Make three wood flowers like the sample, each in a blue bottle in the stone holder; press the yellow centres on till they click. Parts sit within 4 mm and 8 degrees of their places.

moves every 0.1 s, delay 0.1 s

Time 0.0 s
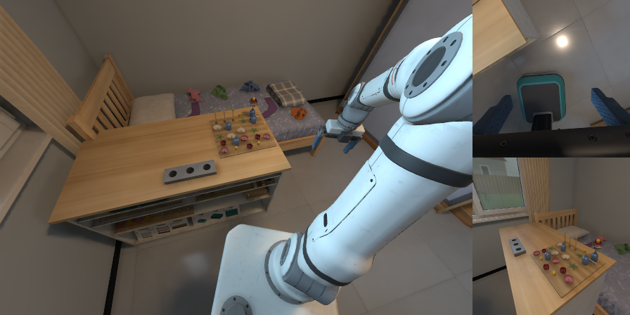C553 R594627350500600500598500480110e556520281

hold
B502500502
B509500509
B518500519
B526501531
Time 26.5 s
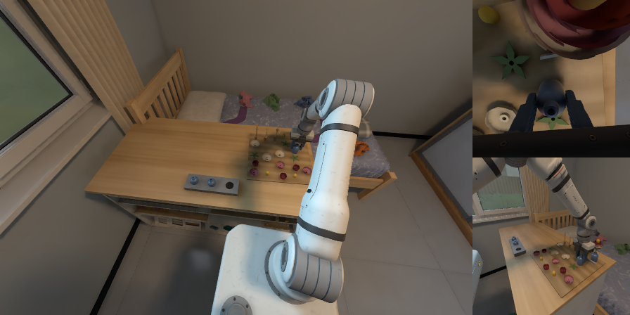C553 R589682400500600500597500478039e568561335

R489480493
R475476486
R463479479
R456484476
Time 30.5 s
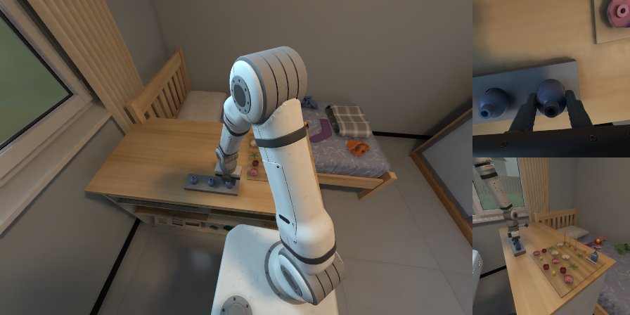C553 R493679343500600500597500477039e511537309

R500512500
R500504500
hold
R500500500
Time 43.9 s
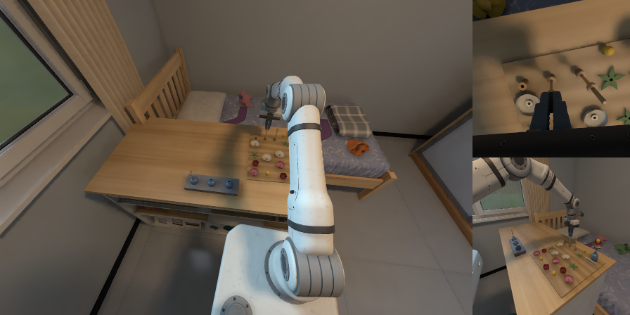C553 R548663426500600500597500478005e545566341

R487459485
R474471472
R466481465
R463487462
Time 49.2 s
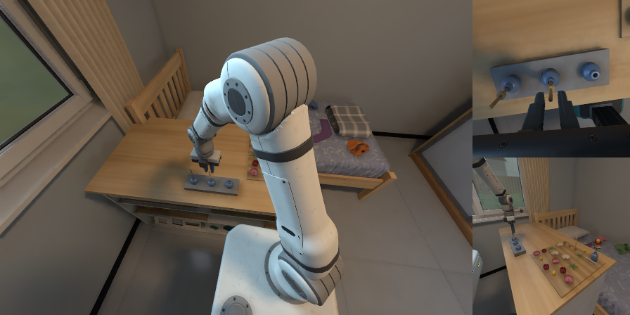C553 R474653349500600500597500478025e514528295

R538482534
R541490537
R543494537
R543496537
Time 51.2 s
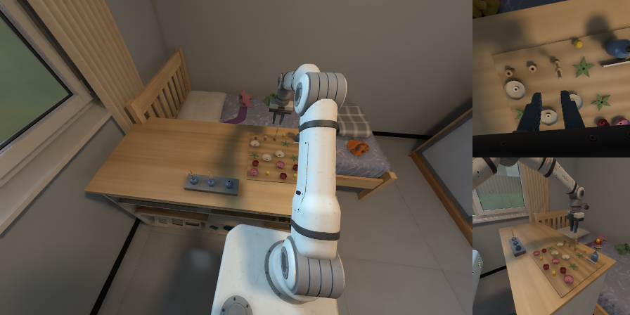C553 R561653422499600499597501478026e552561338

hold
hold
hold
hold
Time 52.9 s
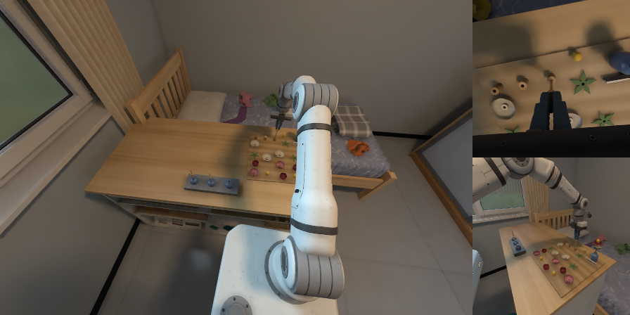C553 R563660424500600500597500478005e552563339

R477472472
R469482465
R466487461
R466491460
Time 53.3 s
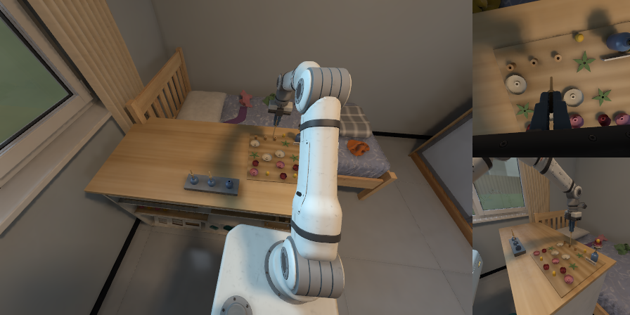C553 R553649413500600500597500478005e546547328

R466492460
R466494460
R466494460
R466495460
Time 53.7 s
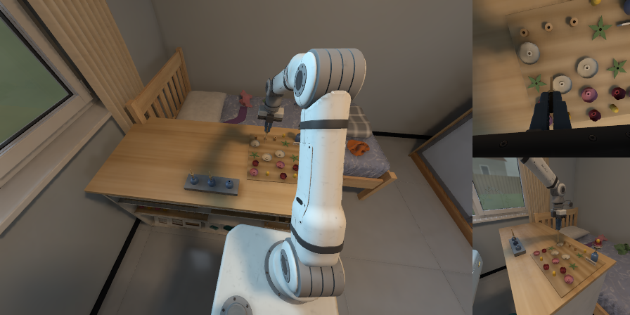C553 R540646398500600500597500478005e541539319

R466496460
R465497460
R465497460
R466498460
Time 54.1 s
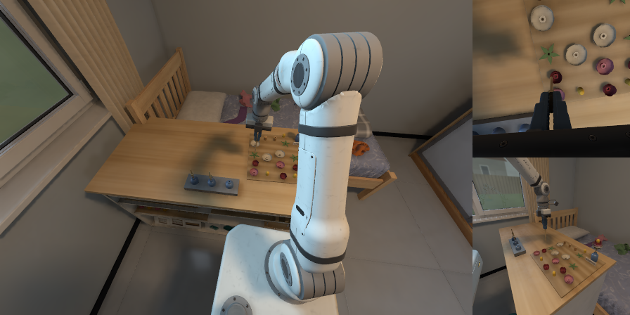C553 R523644379500600500597500478005e533529304

R466498460
R466499460
R465500460
R465502460
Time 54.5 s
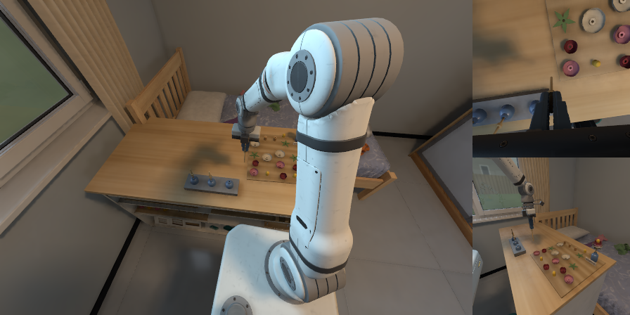C553 R508644362500600500597500478005e528524294

R467503462
R473506468
R480507477
R490505488
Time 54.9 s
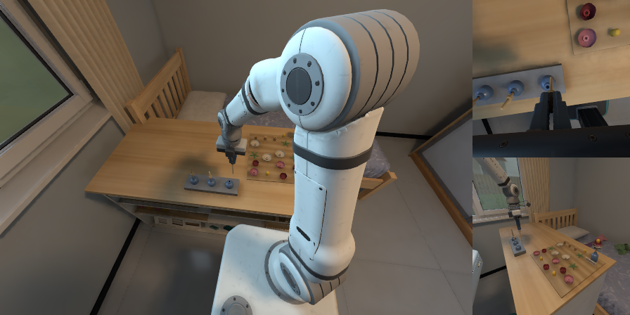C553 R495646348500600500597500478005e524523288

R497502496
R500500500
hold
hold
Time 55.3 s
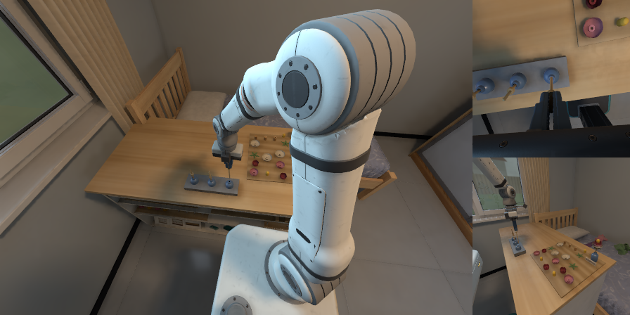C553 R493647346500600500597500478005e524523288

hold
R499502498
R499505496
R499507494
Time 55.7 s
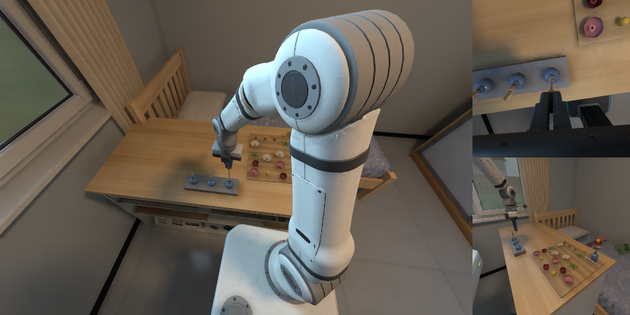C553 R493648345500600500597500477005e524523288

R499508494
R499507496
R499506498
R500507500
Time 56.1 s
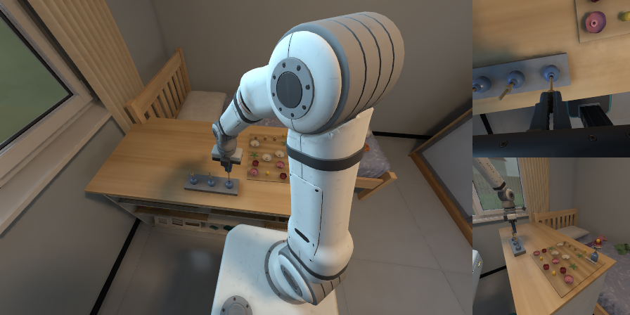C553 R493651343500600500597500478005e523523289

R500508500
R500506500
hold
hold
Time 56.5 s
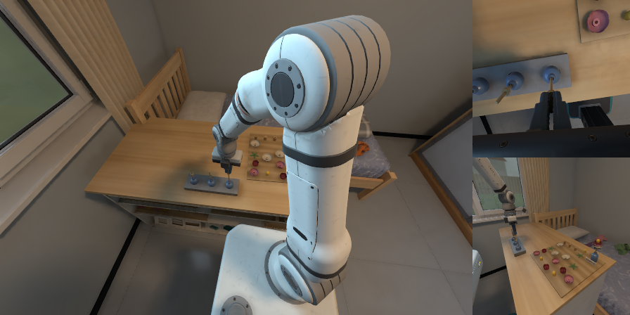C553 R493653343500600500597500478005e522524291

hold
R500511500
R500521500
R500526500
R500524500500500500513
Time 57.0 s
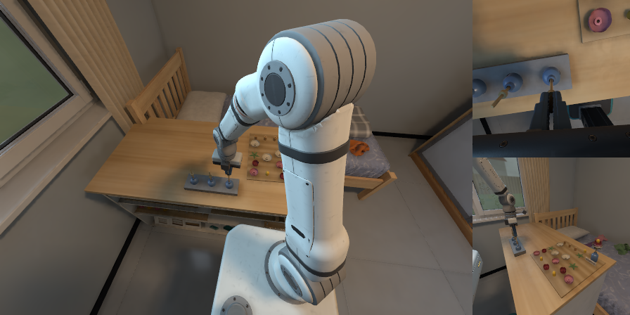C553 R493658343500600500597500478005e520526294

R500516500
hold
R500501500
hold
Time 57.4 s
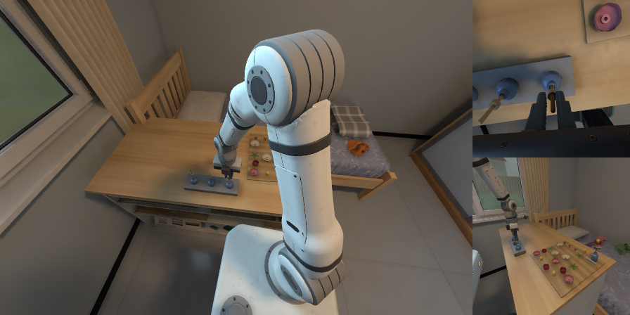C553 R493665343500600500597500477018e517529299

R500500500
hold
hold
hold
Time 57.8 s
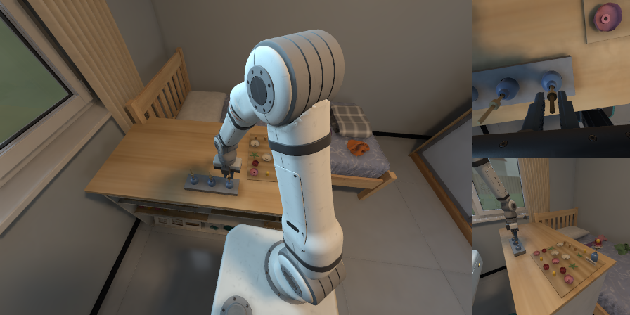C553 R493665343500600500597500477018e517529299

R500487500
R502476502500499500540
R509475512501498500540
R516483524500496500540
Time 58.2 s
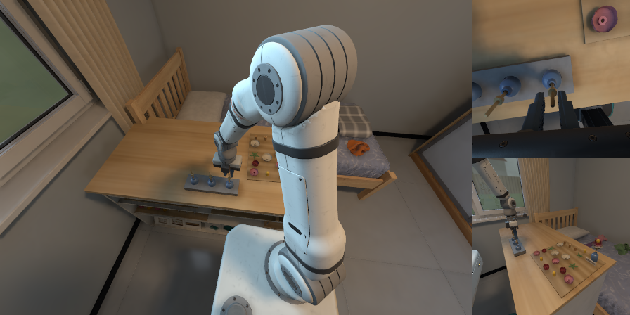C553 R493658344500600500598500479018e521526295

R522497534499493500540
R526510539500492500539
R527517540500492500500
R526520540500492500500
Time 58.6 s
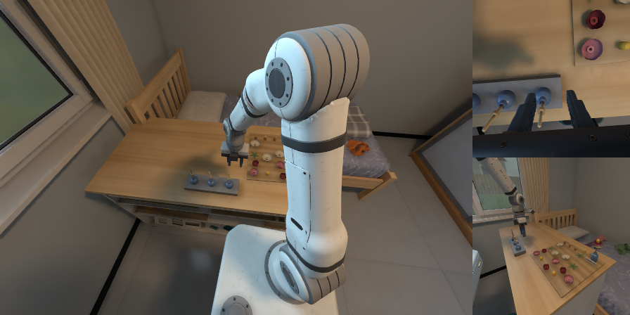C553 R503658358500600500599500488051e524530304

R526521539501491499500
R526523539501491499500
R525524538501492500500
R525525538500492500500
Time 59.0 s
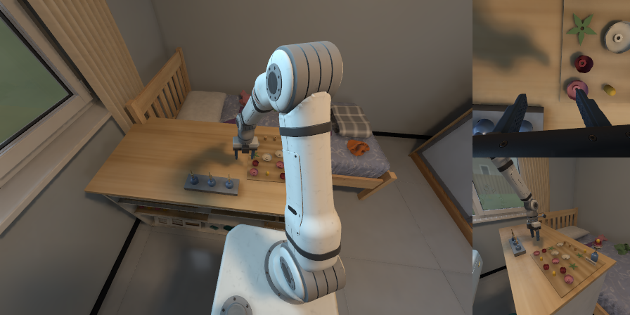C553 R514668375500600500600500501067e528540319

R524526537500491500500
R523527534501491500500
R518525527501492499500
R512521518501492499500
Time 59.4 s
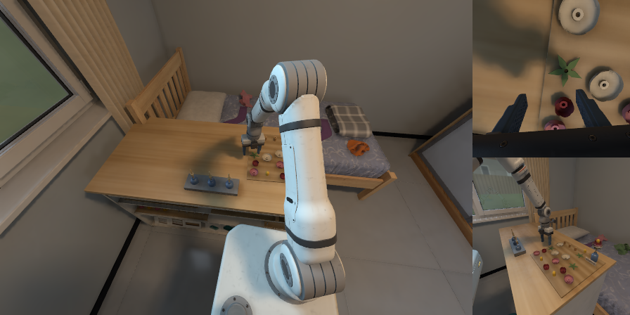C553 R524678388499600499599501512067e532549329

R506512509
R502504503
hold
R499499500500500500500
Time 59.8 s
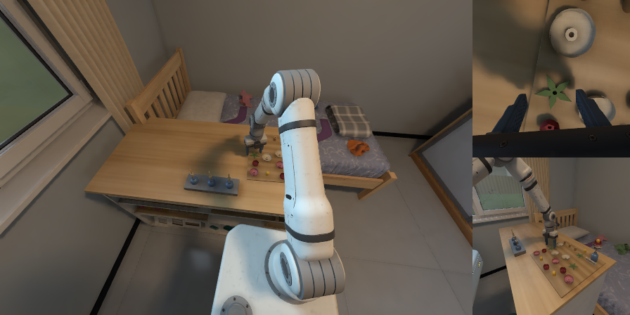C553 R527683394500600500598500519067e533554334

hold
hold
R500509499
R500517499500500500460
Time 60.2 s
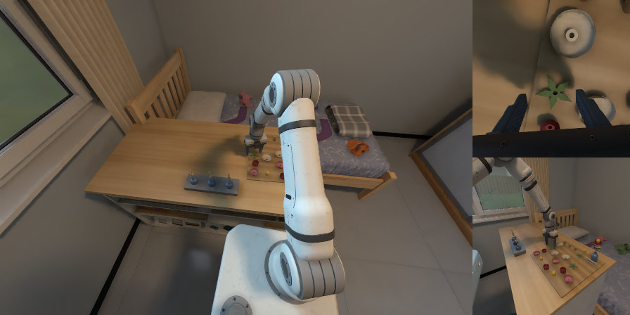C553 R527683394500600500598500519067e533555334

R500516499500499500460
R500507500500499500460
R500502499500500500460
R500500500500500500460
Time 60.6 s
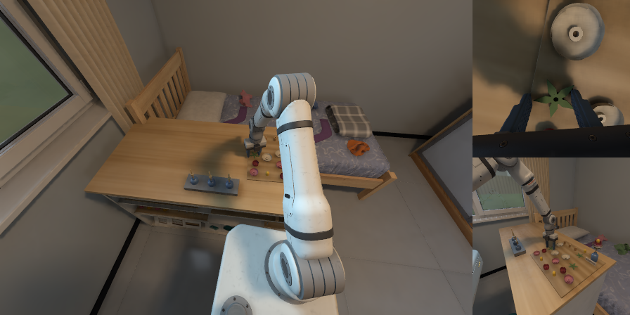C553 R527689393500600500598500520051e533558336

R500500500500500500490
R500500500500500500490
R500500499500500500490
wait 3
R497489498
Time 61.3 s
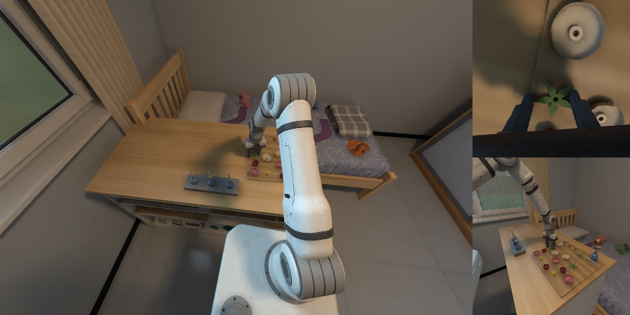C553 R527689393500600500598500520050e533558336

R491478496
R478472490500498500500
R466473484500497500500
R459475481500496500500
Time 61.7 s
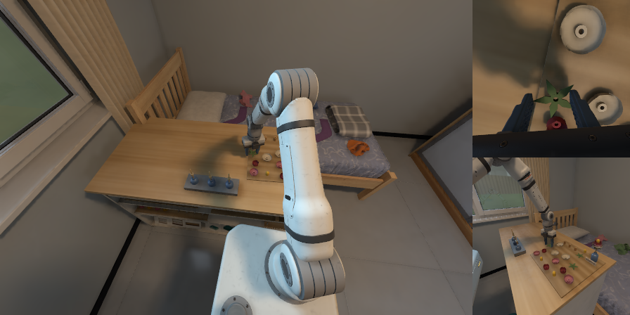C553 R520680390500600500598500522050e528550329

R458477480500496500500
R457479479500496500500
R456480479500496501500
R455481479499496501500
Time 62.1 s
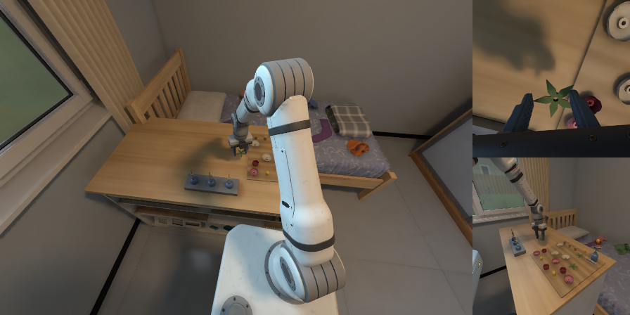C553 R505671383501600501596499527050e522545323

R456481479499497500500
R455482480500497500500
R455483479500496500500
R455484479500496501500
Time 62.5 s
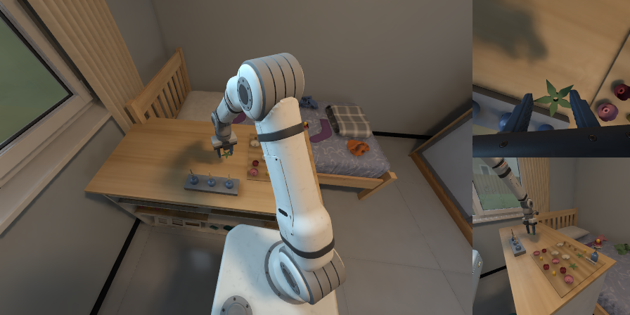C553 R483663374501600500595499532050e511540313

R455485479500496501500
R455485478500496500500
R455486478499496500500
R454487478499496501500
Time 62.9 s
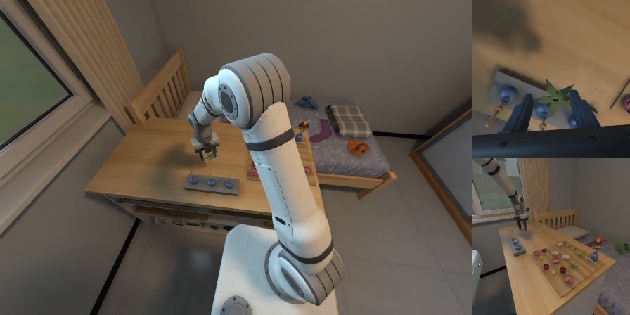C553 R463656365501600501593499538050e504538306

R456490479500496501500
R463495482500496500500
R472500487500497500500
R485502493
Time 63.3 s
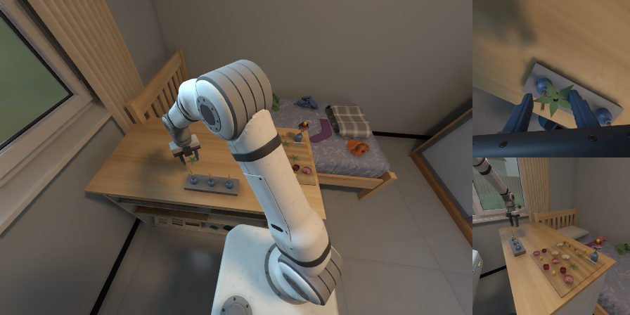C553 R448653358500600500590500543050e498539303

hold
hold
hold
R503501495500499500500
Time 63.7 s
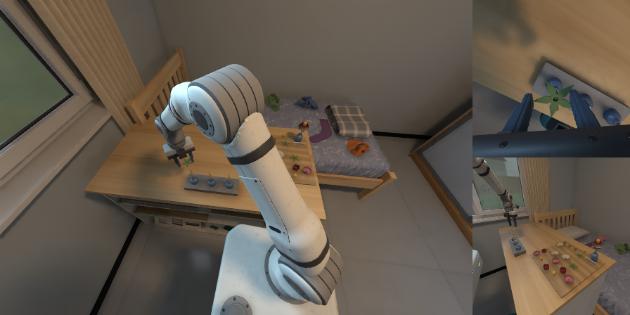C553 R444653356500600500590500544050e496540302

R506501489
R507502486
R507504486
R506505490
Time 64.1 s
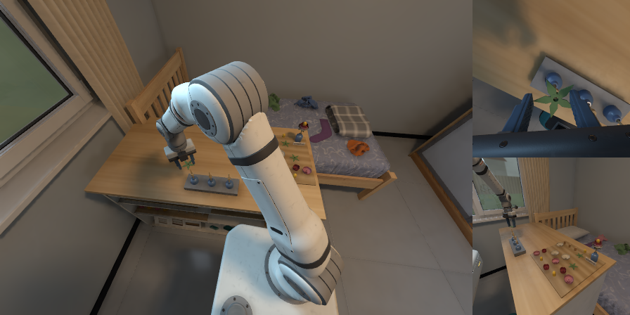C553 R446654351500600500590500544050e497538299

R504504494
R502505497
R500505499
R500506500
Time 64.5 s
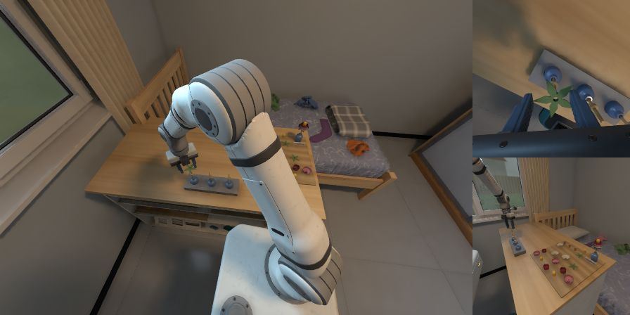C553 R447656349500600500590500544050e497538299

R500505500
R500503500
hold
hold
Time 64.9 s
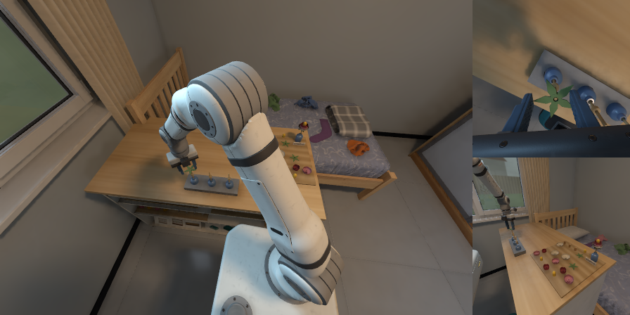C553 R447658349500600500590500544050e496538300

R500507500
R500514500
R500518500
R500516500500500500511
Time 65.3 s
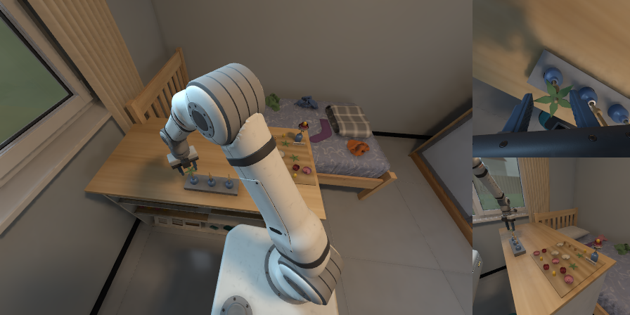C553 R447662349500600500590500544050e495540301

R500510500
R500505500
hold
hold
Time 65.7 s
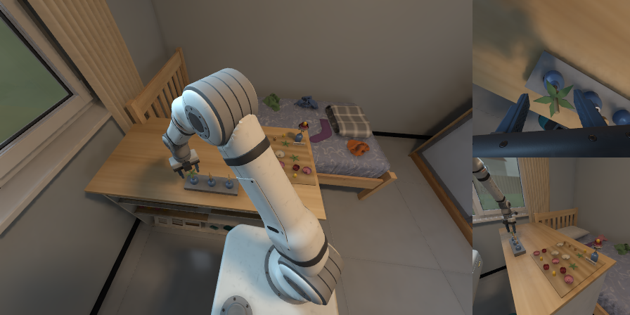C553 R447666349500600500590500544061e494542302

hold
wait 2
R500486500
R502473500500500500506
R512466503
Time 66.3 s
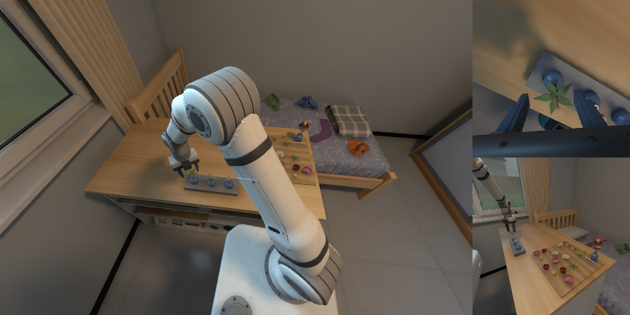C553 R448660349500600500590500544062e496539300

R524467507
R537478512
R547490514
R551500515
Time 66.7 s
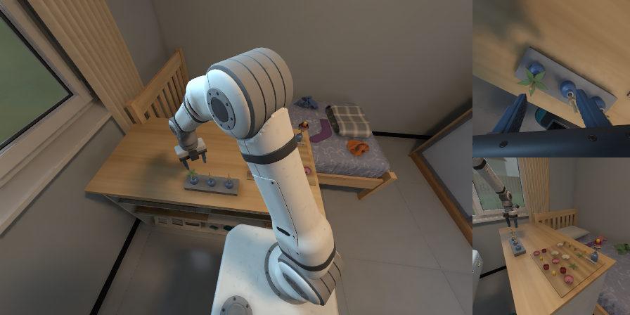C553 R462651353500600500590500544067e507532298

R551503516500499500500
R551506515
R551507515
R551508515
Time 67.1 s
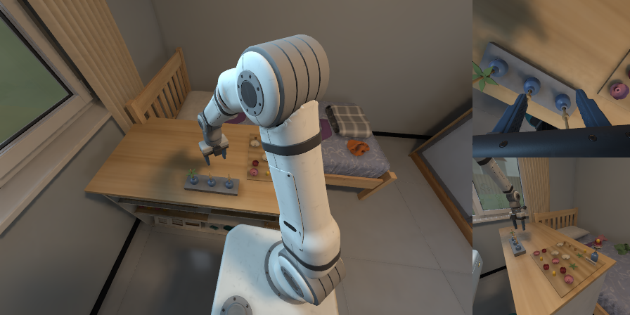C553 R484653359499600500589501545067e516530301

R551509516500499499500
R551510515
R550510515
R550511515
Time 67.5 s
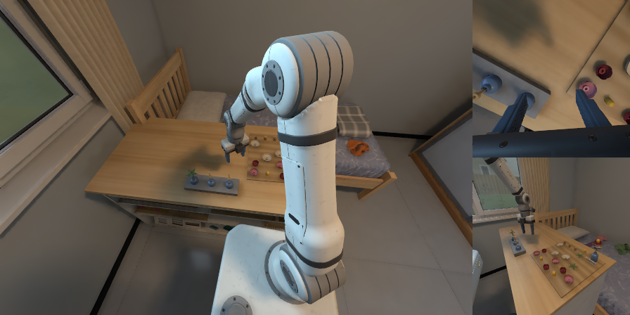C553 R506657365500600500589500546067e525531305

R550512515
R550512515
R550512515500499499500
R550513515
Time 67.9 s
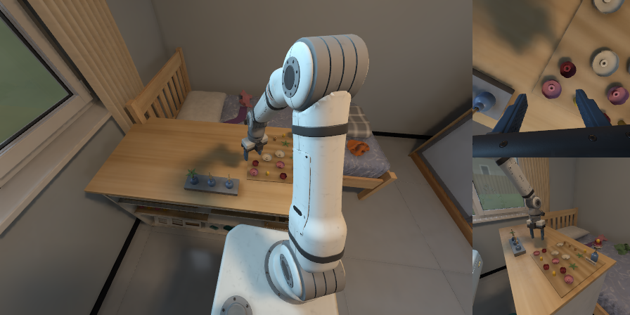C553 R527662371500600500589500546067e535533312

R550514515
R549513515
R549514514500499500500
R549514515
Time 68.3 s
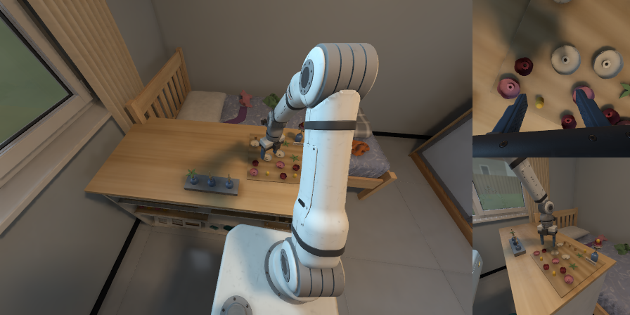C553 R548668377500600500588501547067e545538319

R550515515
R549516514
R549517514
R548517515501499499500
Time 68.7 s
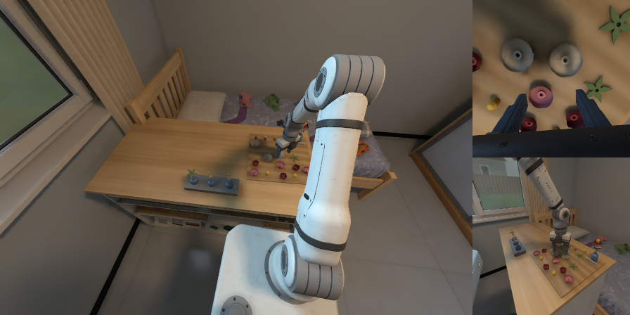C553 R569675383499600499588501548067e557546325

R546518514
R538517511
R528515508
R514509504
